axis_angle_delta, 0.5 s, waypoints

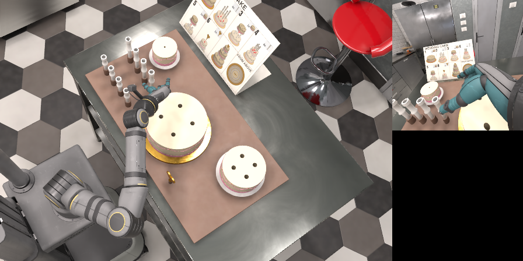R 501 153 247, 25 78 -58, 95 -30 0, 52, tips 13 -6 104, 13 81 106, 5 36 62. Base. Camera 129 -463 1570, 27 28 -92, 83 -54 8

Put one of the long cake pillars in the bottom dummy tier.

position: 2.2 3.5 -7.1; rotation: 0.00 0.00 1.00 9.7; gripper: 2.5; thumb: 0.0 1.7 0.0; index: 0.0 -1.5 -0.1; middle: 0.1 0.0 0.1
base: 0.0 0.0 0.0
